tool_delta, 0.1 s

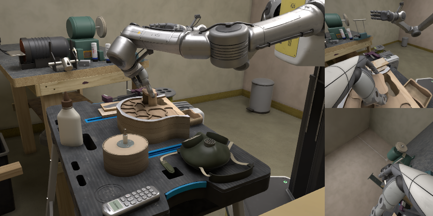R 1 123 1388, -50 -1 -86, -86 -11 50, 104, tips 9 -10 133, 25 112 135, 7 113 135, -11 113 131. L -43 323 1028, 48 87 10, 22 0 -98, 40, tips 12 -13 134, 16 -89 136, 7 -48 68, -11 -47 60. Camera 458, 0 36 93, 100 0 0

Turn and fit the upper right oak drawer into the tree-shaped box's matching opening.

R500500500500500500500 L493499511499499500485t500485498i501516498m500500500r500500500
